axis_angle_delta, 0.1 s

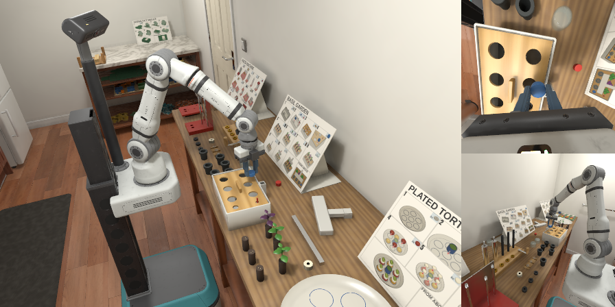R 445 -292 131, 1 1 -100, 98 19 1, 30. Base. Camera 87 -1404 920, 21 83 -51, 95 -30 -10

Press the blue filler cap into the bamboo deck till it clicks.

position: -4.0 -4.4 0.8; rotation: -0.67 0.74 0.08 0.4; gripper: 0.0
base: 0.0 0.0 0.0
